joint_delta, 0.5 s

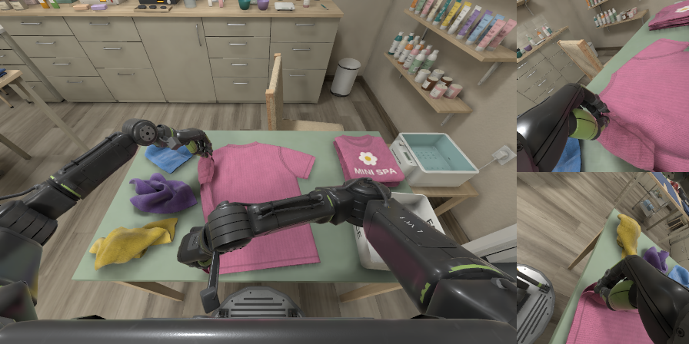R joints 57 5 -88 120 47 -78 25, 220 128 61, 0 -13 -99, 10 99 -13, 0, tips 14 53 119, 22 49 124, 3 58 126, -12 49 122, -27 51 109. L joints 51 46 -55 86 81 -48 -6, 568 184 75, -1 -26 -96, -82 55 -15, 0, tips 16 -48 121, 22 -59 126, 4 -55 125, -12 -51 122, -27 -53 110. Torso joints 419. Base. Head 0 52. Camera 98 2 581, 62 0 -79, 0 -100 0

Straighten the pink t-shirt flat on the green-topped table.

R439596505584391561551500t505516490i498487494m502488495r500500500l500500500 L556413428525288420682500t503477487i498519492m500508496r500500500l500500500 B500500500
